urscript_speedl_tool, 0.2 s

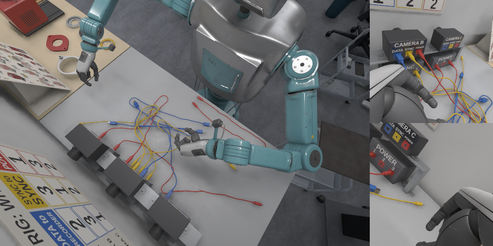R -400 701 479, -4 98 -20, -50 -20 -84, 12, tips 15 28 124, 15 66 125, 6 43 74. L 16 615 201, -29 61 74, 81 -26 52, 12, tips 15 -27 125, 16 -66 126, 6 -44 74. Base. Camera 809, 4 93 37, 100 -4 0

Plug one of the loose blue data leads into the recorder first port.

speedl(in_tool([0.077, 0.001, -0.044, -0.06, 0.08, -0.80]), a=5) # right
rq_move(224) # right
set_thumb([0.000, 0.000, 0.000]) # right
set_index([0.000, 0.000, 0.000]) # right
set_middle([0.000, 0.000, 0.000]) # right
speedl(in_tool([0.116, -0.083, 0.191, -0.02, 0.05, 0.00]), a=5) # left
rq_move(222) # left
set_thumb([0.000, 0.000, 0.000]) # left
set_index([0.000, 0.000, 0.000]) # left
set_middle([0.000, 0.000, 0.000]) # left
set_base([0.000, 0.000, 0.00])
